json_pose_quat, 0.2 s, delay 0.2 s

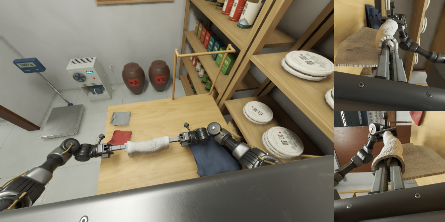R 389 -53 951, 1 100 -4, 21 -4 -98, 7. L 389 190 952, 1 -100 -3, -20 -3 98, 4. Base. Head -9 54. Camera 122 -11 1624, 58 -9 -81, -15 -99 0
{"right": {"position": [0.389, -0.053, 0.951], "rotation": [0.689, -0.718, -0.072, -0.074], "gripper": 0.007}, "left": {"position": [0.389, 0.190, 0.952], "rotation": [0.693, 0.714, -0.071, 0.074], "gripper": 0.004}, "base": [0.000, 0.000, 0.000], "head": [-0.149, 0.949]}

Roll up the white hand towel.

{"right": {"position": [0.388, -0.053, 0.941], "rotation": [0.683, -0.729, 0.036, 0.028], "gripper": 0.004}, "left": {"position": [0.388, 0.191, 0.942], "rotation": [0.685, 0.727, 0.036, -0.028], "gripper": 0.003}, "head": [-0.151, 0.949]}
